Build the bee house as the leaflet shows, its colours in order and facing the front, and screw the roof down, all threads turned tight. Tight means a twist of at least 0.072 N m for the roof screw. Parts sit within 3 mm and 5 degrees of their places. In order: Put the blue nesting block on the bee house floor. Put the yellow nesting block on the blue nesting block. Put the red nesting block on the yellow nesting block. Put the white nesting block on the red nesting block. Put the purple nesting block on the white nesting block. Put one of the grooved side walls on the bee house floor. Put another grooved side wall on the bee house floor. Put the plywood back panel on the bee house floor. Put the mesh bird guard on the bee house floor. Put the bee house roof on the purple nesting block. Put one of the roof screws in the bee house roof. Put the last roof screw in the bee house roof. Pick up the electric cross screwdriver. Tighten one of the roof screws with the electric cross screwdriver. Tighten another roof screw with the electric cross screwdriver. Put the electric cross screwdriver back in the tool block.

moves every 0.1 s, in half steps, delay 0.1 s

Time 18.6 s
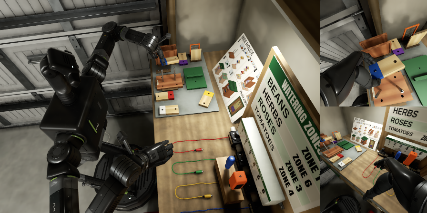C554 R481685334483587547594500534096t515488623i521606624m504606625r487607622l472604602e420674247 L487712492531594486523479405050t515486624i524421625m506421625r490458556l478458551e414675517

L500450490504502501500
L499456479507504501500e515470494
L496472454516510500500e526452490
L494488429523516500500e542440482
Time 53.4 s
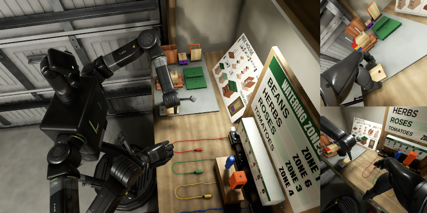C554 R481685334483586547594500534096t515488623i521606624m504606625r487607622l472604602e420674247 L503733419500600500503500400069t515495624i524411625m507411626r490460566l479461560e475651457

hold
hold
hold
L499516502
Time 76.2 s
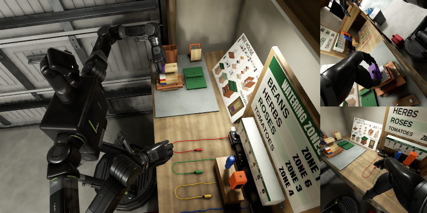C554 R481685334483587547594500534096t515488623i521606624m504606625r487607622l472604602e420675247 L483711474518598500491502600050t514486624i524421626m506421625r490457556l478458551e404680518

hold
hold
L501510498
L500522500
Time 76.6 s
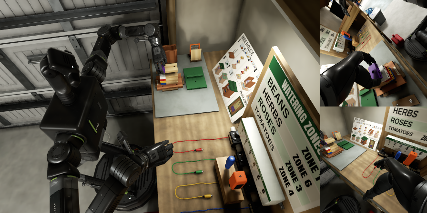C554 R481685334483587547594500534096t515488623i521606624m504606625r487607622l472604602e420675247 L483712473518598500491502600050t514486624i524421626m506421625r490457556l478458551e404680518

L500530500
L501530498
L501522498501500498500
L500516497t502474495i499514498m500514497
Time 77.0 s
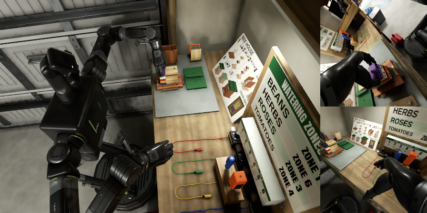C554 R481685334483587547594500534096t515488623i521606624m504606625r487607622l472604602e420675247 L483718474518598500491501600050t514486624i524421626m506421625r490457556l478458551e403681518

Lt501491499i500505499m500505499
Lt500501500i500499500m500499500
Lt500501500m500499500
Lt500501500i500498500m500498500
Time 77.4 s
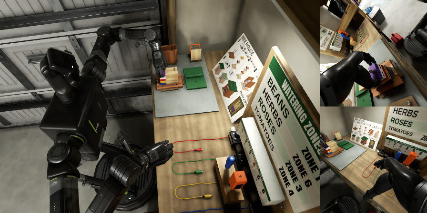C554 R481685334483587547594500534096t515488623i521606624m504606625r487607622l472604602e420675247 L483719473519598501491501600053t515488625i524420625m506420626r490457556l478458551e403681518

Lt500501500i500498500m500498500
Lt500506500i500494500m500494500r500501501l500501501
Lt500508500i500491500m500492500r500501502
Lt500506500i500494500m500494500r500502506l501502505
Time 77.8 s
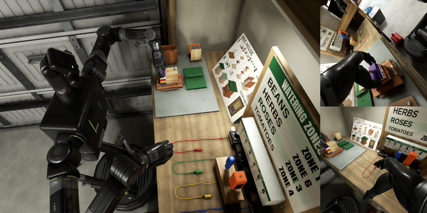C554 R481685334483587547594500534096t515488623i521606624m504606625r487607622l472604602e420675247 L483719473519598501491501600061t515491625i524416626m506416626r490458556l478459551e403681518

Lt500502500i500498500m500498500r500501504l501501504
Lr500501507l501501506
hold
Lr500501504l500501504
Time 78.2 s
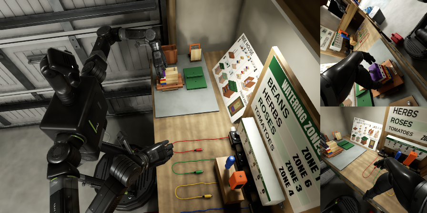C554 R481685334483587547594500534096t515488623i521606624m504606625r487607622l472604602e420675247 L483719473519598501491501600069t515495625i524412626m506412626r490459563l479460557e403681518

Lr500500502l500500502
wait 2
L500478500
L502456501500496500500t500498500i500501500m500501500
L502442507500478503500t501496500m500502499
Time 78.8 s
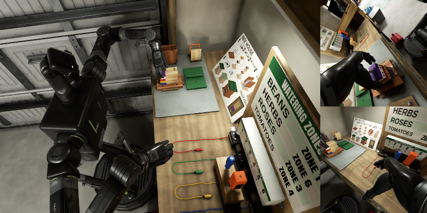C554 R481685334483587547594500534096t515488623i521606624m504606625r487607622l472604602e420675247 L483718474519598501491501600068t515495625i524412626m506412626r490459566l478461560e403681518

L503450512500460503500t500499500i500501500m500502500e487512497
L505468519499444504500t500497500i500502500m500502500e474518500
L506486522498436503500t501490500i500506500m500506500r500500497l501500498e468524498
L506496525498432503500t500501500i500499500m500501500r500501500l501500500e466520499
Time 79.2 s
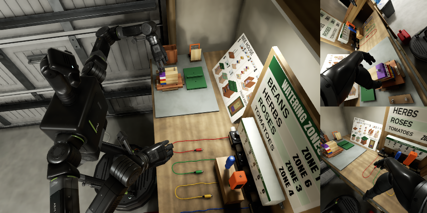C554 R481685334483587547594500534096t515488623i521606624m504606625r487607622l472604602e420675247 L484709476516599505468501595065t515493625i524413626m506414625r490459566l478461560e401683518

L506498525498432503500t500493500i500504500m500505500r500500499l500500499e472520496
L507498523499432504500t500502500i500501500m501500500r500500502l500500501
L508496522498432503500t500499500i500502500m500501500
L507500523498432503500t500499500i500501500m500501500r500500501
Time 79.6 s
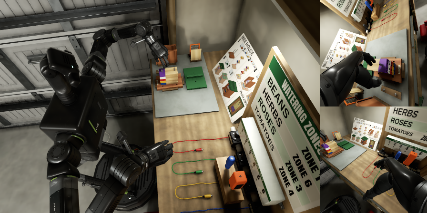C554 R481685334483587547594500534096t515488623i521606624m504606625r487607622l472604602e420675247 L485708481511599509429501571055t515487625i524417626m506418625r490460565l479461559e395686517

L506498525497434500500t500499500i500502500
L506498525497434500500t500496500m500503500
L506498525496432502500t500499500
L507498526496432502500t500497500i500501500e509496502
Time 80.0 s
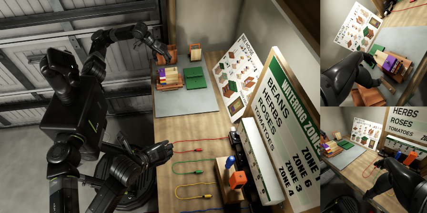C554 R481685334483587547594500534096t515488623i521606624m504606625r487607622l472604602e420675247 L485708487505599511405501532053t515487625i524418626m506419625r490460566l479461559e393686517

L507498526497432500500t500491499i500505500m500505499r500500498l500500498e520494500
L507498523497432500500t500500499i500501500m500501500r500500501l500501500
L507498523497432500500t500494499i500504499m500504499r500500499l500500499
L506498525496432499500t500503500i500502500m500500501r500500501l500500501
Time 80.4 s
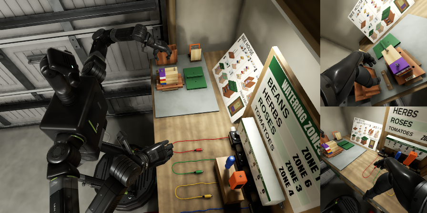C554 R481685334483587547594500534096t515488623i521606624m504606625r487607622l472604602e420675247 L486708492499600509401501486043t515480624i524422626m506423625r490460565l479461558e396685517

L506498528497432498500t500500501i500503500m500502500
L505498527497432498500t500499500
L506498525498432499500t500492499i500503499m500504499r500500498l501500499
L506498525498434499500t500498500i500501500m500501500r500500501l501500500
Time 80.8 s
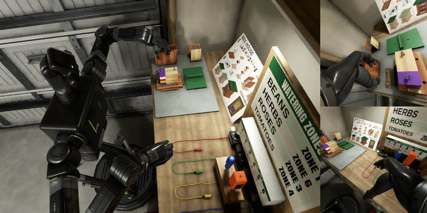C554 R481685334483587547594500534096t515488623i521606624m504606625r487607622l472604602e420675247 L487708497497600505418501443043t515482625i524424625m506424625r490460566l478461559e401681518

L506498525497434498500t500494499i500504499m500504499r500500499l501500499
L505498527497432498500t500502500i500499500m500500501r500500501l500500501
L505498527497432498500t500495499i500502500m500503500r500500499l500500499
L506498525500432497500t500502501m500501501r500500501l500500501
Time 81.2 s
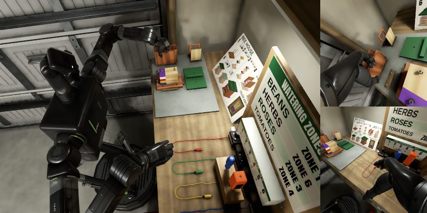C554 R481685334483587547594500534096t515488623i521606624m504606625r487607622l472604602e420675247 L488708502497600501452500412034t515476624i524427625m506428625r490460565l479461559e410677517

L506500528500434497500t500498500i500501500m500502499
L508506539500440497500t501490498i499505499m500505498r500500498l500500499
L508512555500448497500t500501500i500499500m500501500r500499500l500500501
Re501500498 L507518556501468498500t500495499i500502500m500503500r500500499l500500499e507492498
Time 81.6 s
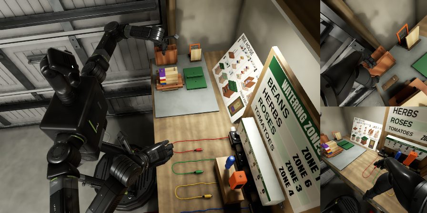C554 R481685334483587547594500534096t515488623i521606624m504606625r487607622l472604602e420675247 L489709508499600499494499400030t515474624i523428625m506430624r490460566l479461559e418674516

L507516546501486498500t499506501i501500501m500498501r500500501l500500501
L505510527
Lr500500501
Lt500502501
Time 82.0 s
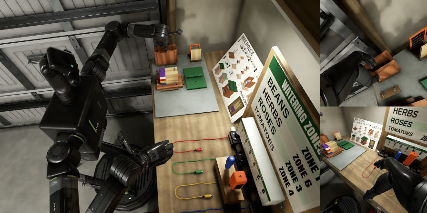C554 R481685335483587547594500534096t515488623i521606624m504606625r487607622l472604602e420675247 L491712518500600500509500400030t515474624i524429625m506430625r490460565l478461559e418673516

hold
hold
L498510499
L498522499
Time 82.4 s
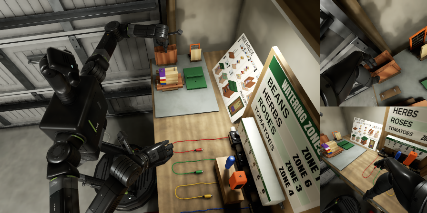C554 R481685334483587547594500534096t515488623i521606624m504606625r487607622l472604602e420675247 L491712518500600500509500400032t515476625i524430625m506430625r490460566l478461560e418673516

L500530500
L501526498
L498518499
hold
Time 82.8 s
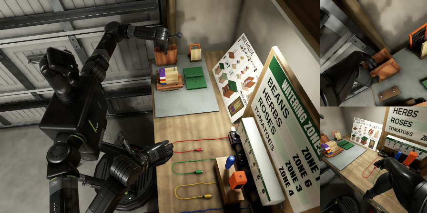C554 R481685334483587547594500534096t515488623i521606624m504606625r487607622l472604602e420675247 L491717518500600500509500400032t515476625i524430625m506430625r490460566l478461560e418674516

hold
L501496498t500496500i500503500m500502500
Lt500494500i500505500m500504500
Li500505500
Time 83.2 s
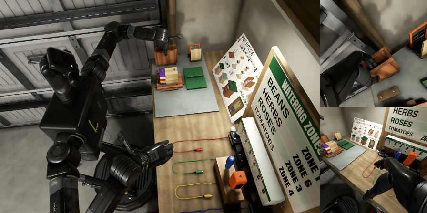C554 R481685334483587547594500534096t515488623i521606624m504606625r487607622l472604602e420675247 L490718518500600500509500400031t515476625i524430625m506430625r490460566l478461560e417675516

Lt500495500i500506500m500504500
Lt500495500i500506500m500504500
Li500506500m500504500
Lt500495500i500506500m500504500
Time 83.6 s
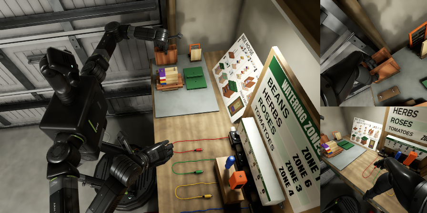C554 R481685334483587547594500534096t515488623i521606624m504606625r487607622l472604602e420675247 L491718518500600500509500400018t515469625i524437626m506435625r490460566l478461560e417675516

Lt500500499i499501500m500504501
Lm500504500
Lt500500499m500505500
Lt500495499i500504499m500502499
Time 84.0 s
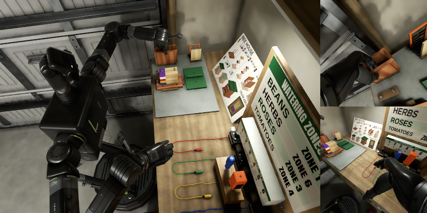C554 R481685334483587547594500534096t515488623i521606624m504606625r487607622l472604602e420675247 L491718518500600500509500400014t515469624i524439626m506439626r490460566l478461560e417675516

Lt501487497i499508498m500504498r500500498l501500498
Lt502479493i499511496m500507496r500500497
Lt502479493i498511496m499508496l501500497
Lm499509496r500500497l501500497
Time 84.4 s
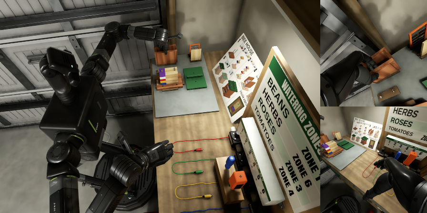C554 R481685334483587547594500534096t515488623i521606624m504606625r487607622l472604602e420675247 L491718518500600500509500400011t515467624i524441626m506440625r490460565l479461558e417675516

Lr500500497
Ll500500498
Lr500500497l500500498
hold
